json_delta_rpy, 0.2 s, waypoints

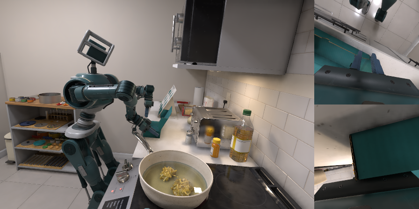R 489 -101 28, 83 -1 -55, 2 100 1, 6. L 384 134 77, -6 -9 -99, -23 97 -7, 26. Base. Camera 537 -1083 470, -6 97 -24, 100 7 6

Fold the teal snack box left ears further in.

{"right": {"position": {"x": 0.6, "y": -1.3, "z": -3.8}, "rotation": {"roll": -0.9, "pitch": -0.1, "yaw": 0.2}, "grip": 0.03}, "left": {"position": {"x": -9.3, "y": -2.8, "z": 0.2}, "rotation": {"roll": 2.9, "pitch": -2.5, "yaw": -8.5}, "grip": 0.19}, "base": {"forward": 0.0, "left": -0.2, "turn_left": 0.0}}
